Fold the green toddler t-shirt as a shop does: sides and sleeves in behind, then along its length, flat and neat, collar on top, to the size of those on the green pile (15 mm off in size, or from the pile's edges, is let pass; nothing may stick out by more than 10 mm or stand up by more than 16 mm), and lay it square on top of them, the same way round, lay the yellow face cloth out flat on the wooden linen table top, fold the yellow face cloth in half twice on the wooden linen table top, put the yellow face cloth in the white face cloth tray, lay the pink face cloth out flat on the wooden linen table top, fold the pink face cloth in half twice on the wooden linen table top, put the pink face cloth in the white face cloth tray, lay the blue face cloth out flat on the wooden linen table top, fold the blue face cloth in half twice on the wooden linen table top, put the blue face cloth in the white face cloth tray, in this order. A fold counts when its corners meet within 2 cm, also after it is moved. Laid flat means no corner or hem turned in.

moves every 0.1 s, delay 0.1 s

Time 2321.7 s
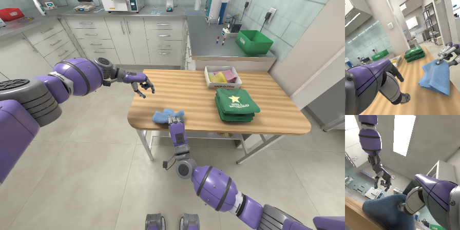C551 R491609332477531592492405530001t515536623i516560625m506545563r490543556e563601236 L462598366537592492412533467023t515479624i516427626m506456574r490460566e412544295 E500552

R500486506496500499500 L495496495491490500500
R499485506496499499500 L496496495491491500500t500499500
R499485506496499499500 L496496494490490500500
R500484507497500499500e497501500 L496497494490490498500
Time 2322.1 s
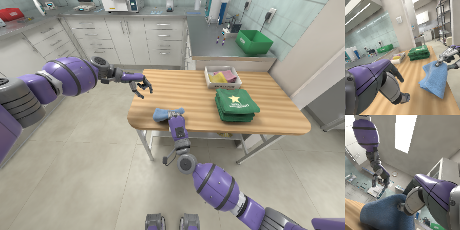C551 R491603334477537590491407535001t515536623i516560625m506545563r490543556e562602234 L461597363539591486417528451021t515478624i516428626m506456574r490460566e406542292 E500552

R500484507497500499500 L496498494490490496500i499501500
R500484508496500499500 L496498494491490494500
R500484509496500499500 L496498493491489494500
R500484509496501499500 L496498493491489494500t500499500
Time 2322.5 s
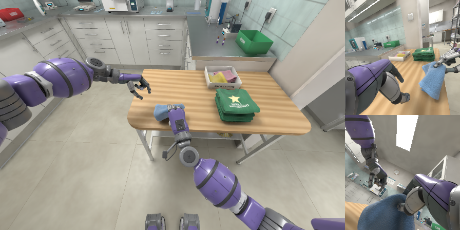C551 R491596338477542588489409541001t515536623i516559625m506545563r490543556e560602234 L459595360547586479428523435021t515478624i515429626m506456574r490460566e399541288 E500552

R500483509496500499500 L496499493490490494500i500502500
R501483508496500499500 L496499493490490493500i500501500
R501484508496500498500 L496499493491490493500i500501500
R500484508496500499500 L496499494491489494500t499499500
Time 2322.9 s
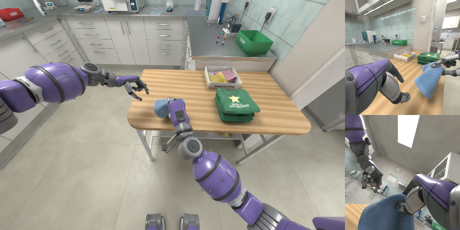C551 R491590341478547586488412545001t515535623i516559625m506545563r490543556e559602238 L458594358556579476439520423019t516477624i515430626m506456574r490460566e396541285 E500552

R501483508496500499500 L497500495491489494500
R501484507496500499500 L498500495491490494500
R501484507496500499500 L498500496491490493500t500499500
R501484507496500499500 L498500496492490493500
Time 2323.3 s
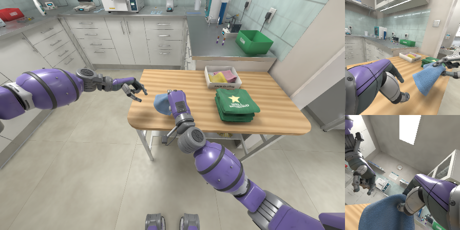C551 R492584344479552583487414550002t515535623i516559625m506545563r490543556e562600246 L457594355566571475453514413019t515476624i515430626m506456574r490460566e392541281 E500552

R501484507495500498500 L499502497494490492500i500501500
R501485506495500498500 L500501497495490492500
R501485506496500499500t501515495 L501501497495490492500
R501485506496500499500 L502501496495491492500
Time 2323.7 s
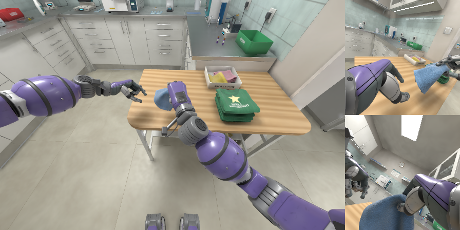C551 R492578346480557579485418555002t515535624i516559624m506545563r490543556e564597254 L457594354576561479467510406018t515476624i515430626m506456574r490460566e388543277 E500552

R501486506496500499500 L503502496496491492500t500499500
R501487505496500499500 L504501497497491493500
R501487505497500499500 L504502497496492493500
R501488505497500499500 L504501497496493493500
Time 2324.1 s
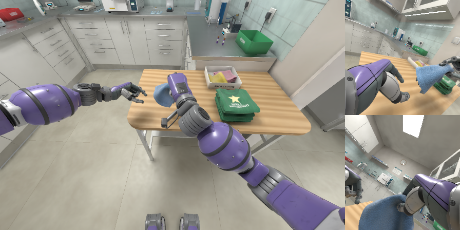C551 R492572349480562576484421560002t515534624i516558624m506545563r490543556e565593261 L459594353585551486480507402017t515475624i515430626m506456574r490460566e386546273 E500552

R501489505497500499500 L504501497497493493500i500501500
R501489504497500499500i502486495e496496510 L504501498497493494500
R500490503497500500500e496496508 L503502498497494495500
R500491503498500500500e497496508 L503501498497494496500
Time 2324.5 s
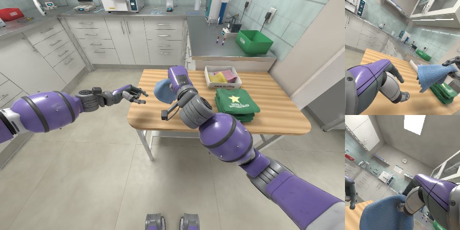C551 R493568350481565573483424563002t515534624i516558624m506545563r490543556e564590266 L460594352590543493491503400017t515475624i515431626m506456574r490460566e385549270 E500552

R500493503498500499500e499495508 L503501499498495496500
R500497501e500497505
hold
R500500500
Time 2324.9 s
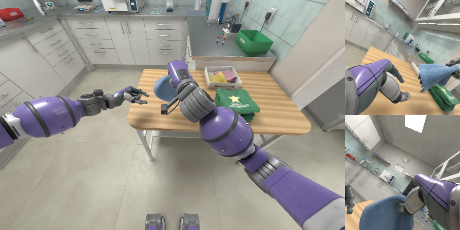C551 R493565351482567572483426565002t515534624i516558624m506545563r490543556e563589269 L462594352593538497497500400017t515475624i515431626m506456574r490460566e384551268 E500552

hold
hold
hold
hold
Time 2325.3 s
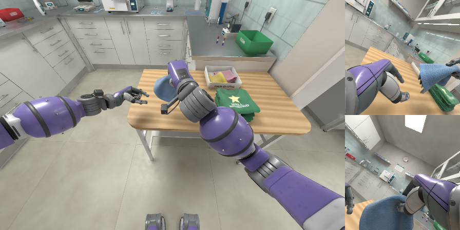C551 R493565351482567572482426565002t515534624i516558624m506545563r490543556e563589269 L462594352593538497497500400017t515475624i515431626m506456574r490460566e384551268 E500552

hold
hold
hold
hold
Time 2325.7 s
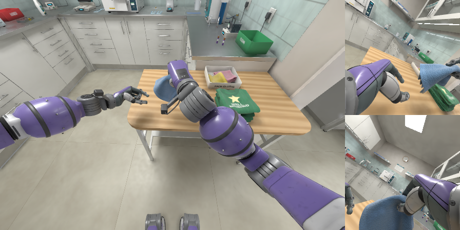C551 R493565351482567572483426565002t515534624i516558624m506545563r490543556e563589269 L462594352593538497497500400017t515475624i515431626m506456574r490460566e384551268 E500552

L501501499500499499500
L502502499500499497500t500499500i500501500
L503503499500499495500
L504503500500499495500i500502500
